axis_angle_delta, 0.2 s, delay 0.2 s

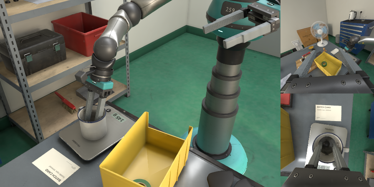R 566 -183 74, 35 0 -94, -1 -100 0, 34. L 425 121 388, 80 -53 -29, -56 -83 -3, 80. Camera 950 348 611, -62 -54 -57, -65 76 -1

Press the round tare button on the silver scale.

right position: -0.4 -0.1 4.2; rotation: -0.23 -0.97 0.03 0.1; gripper: 0.1
